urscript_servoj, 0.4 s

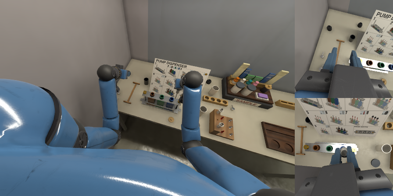R joints -22 21 117 -4 -108 7, 562 -39 1093, 48 11 -87, 22 -98 -1, 19. L joints 17 9 133 11 -97 -9, 543 313 1122, 71 2 -71, 4 -100 0, 38. Torso joints 742. Base. Head 18 58. Camera 96 21 1653, 50 16 -85, 31 -95 0
servoj([-0.3831, 0.3594, 2.0379, -0.0770, -1.8889, 0.1174]) # right
rq_move(205) # right
servoj([0.2931, 0.1549, 2.3195, 0.1846, -1.7017, -0.1578]) # left
rq_move(153) # left
set_torso([0.742])
set_base([0.000, 0.000, 0.0000])
set_head([0.3105, 1.0169])

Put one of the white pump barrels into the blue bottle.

servoj([-0.4151, 0.3515, 2.0017, -0.0679, -1.8322, 0.1230]) # right
rq_move(221) # right
servoj([0.2939, 0.1549, 2.3190, 0.1859, -1.7014, -0.1582]) # left
set_base([0.000, 0.000, 0.0001])
set_head([0.3083, 1.0166])
